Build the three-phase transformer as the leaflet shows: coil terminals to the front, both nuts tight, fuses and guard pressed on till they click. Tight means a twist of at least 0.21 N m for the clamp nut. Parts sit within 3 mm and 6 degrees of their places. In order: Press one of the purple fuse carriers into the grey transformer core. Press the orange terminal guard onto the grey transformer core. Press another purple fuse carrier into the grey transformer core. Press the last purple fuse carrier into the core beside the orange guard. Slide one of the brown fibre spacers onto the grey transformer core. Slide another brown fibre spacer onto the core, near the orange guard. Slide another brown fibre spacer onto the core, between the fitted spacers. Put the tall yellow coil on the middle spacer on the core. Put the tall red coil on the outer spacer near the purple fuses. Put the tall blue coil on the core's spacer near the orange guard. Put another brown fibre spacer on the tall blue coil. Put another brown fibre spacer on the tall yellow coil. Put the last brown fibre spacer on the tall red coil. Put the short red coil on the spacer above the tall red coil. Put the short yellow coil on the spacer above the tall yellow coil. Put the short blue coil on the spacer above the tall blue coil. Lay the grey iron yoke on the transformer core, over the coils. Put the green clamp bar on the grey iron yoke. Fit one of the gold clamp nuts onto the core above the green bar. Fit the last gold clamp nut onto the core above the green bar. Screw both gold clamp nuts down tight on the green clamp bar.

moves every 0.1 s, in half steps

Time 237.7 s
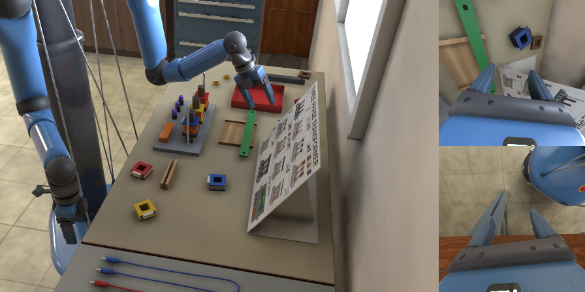C538 R404746458500600500501500600075e364681527 L545692558546588484579452462071e452682591

L530444490501496510500
L530446490500496511500
L531464495500496511500
L534482497501496510500
L545498497501494510500
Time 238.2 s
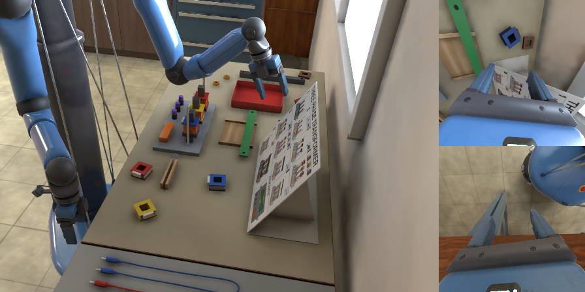C538 R405746458500600500501500600075e364681527 L554682556537592486585460465071e471678585

L559510497500492514500
L572524499501492518500
L581538499504490521500
L579550495504488521500
L575558493504488521500
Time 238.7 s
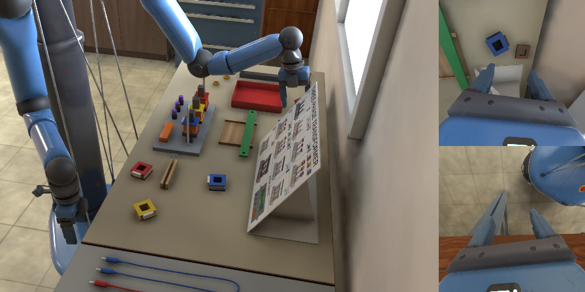C538 R405746458500600500501500600075e364681527 L575692555520598491594478473071e490667581

L568566492503490520500
L562568492503492517500
L552560490503494511500
L542550492501496507500
L530538493
